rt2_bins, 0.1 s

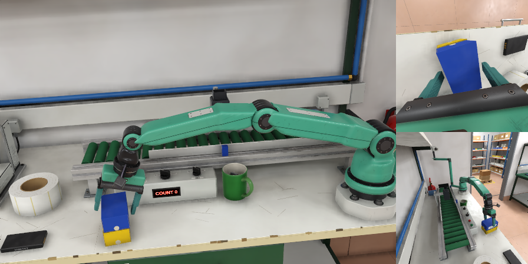R 513 534 80, 23 24 -94, 56 76 34, 90. Camera -244 1035 697, 60 -69 -42, -77 -64 -5

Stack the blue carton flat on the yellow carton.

0 127 128 128 128 128 128 20
